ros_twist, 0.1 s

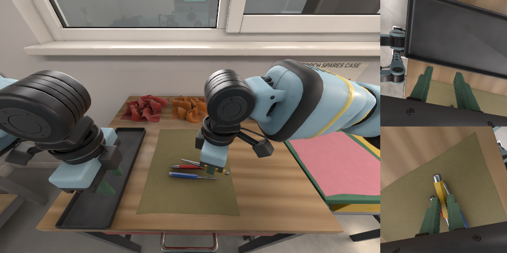R 435 -58 836, 0 1 -100, -95 32 1, 13. L 388 180 851, 0 0 -100, 100 -1 0, 36. Base. Head 0 42. Camera 246 0 1151, 74 0 -67, 0 -100 0

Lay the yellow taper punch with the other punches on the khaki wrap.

right_twist: {linear: {x: 0.022, y: 0.078, z: -0.014}, angular: {x: -0.01, y: 0.02, z: 0.50}}
right_gripper: {position: 0.006}
left_twist: {linear: {x: 0.000, y: 0.000, z: 0.000}, angular: {x: 0.00, y: 0.00, z: 0.00}}
left_gripper: {position: 0.036}
cmd_vel: {linear: {x: 0.000, y: 0.000}, angular: {z: 0.00}}
head: {pan: 0.00, tilt: 0.00}
